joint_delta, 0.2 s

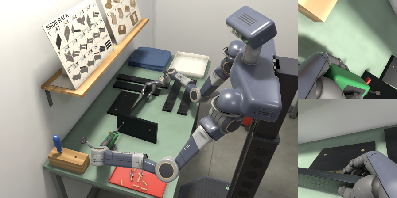R joints 19 33 31 52 50 -84 -30, 568 -282 47, 7 83 -55, 100 -6 4, 9, tips 17 36 124, 25 60 125, 3 60 124, -13 60 121, -27 60 109. L joints 40 55 -58 42 96 -78 55, 598 192 103, -9 -99 -12, -46 -6 89, 34, tips 25 -23 124, 21 -74 126, 5 -69 125, -13 -62 121, -28 -67 109. Torso joints 609. Base. Camera 131 1002 1093, 24 -75 -62, -95 -31 0

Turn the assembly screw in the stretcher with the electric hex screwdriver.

R493494498489493508504491t506548468i495476489m501486494r501494498l500498500 L494500502495506498498485t500454477i499534489m500516494r500499500l500500500 B500500500
